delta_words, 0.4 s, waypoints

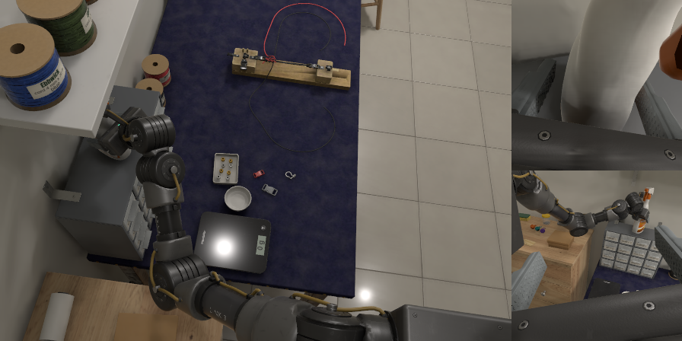R 528 647 363, -99 7 -11, -13 -34 93, 110. L -303 909 575, -67 61 42, 54 0 84, 79. Camera 1295, 6 88 46, 100 -6 0

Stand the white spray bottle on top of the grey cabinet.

R right 0 L right 8 near 5 ccw 1 open 31
